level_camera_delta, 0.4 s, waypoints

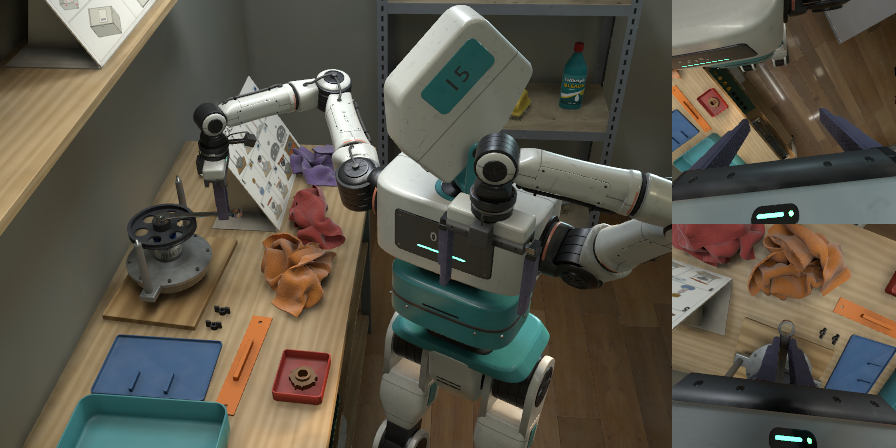R -321 1120 1534, -1 100 1, 2 1 -100, 16. L 208 882 961, 0 100 0, 84 0 -55, 128. Base. Camera 1330, -3 61 80, 100 4 0

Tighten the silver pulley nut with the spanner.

R486500428499552501484 L500501499500500500500 B500500500
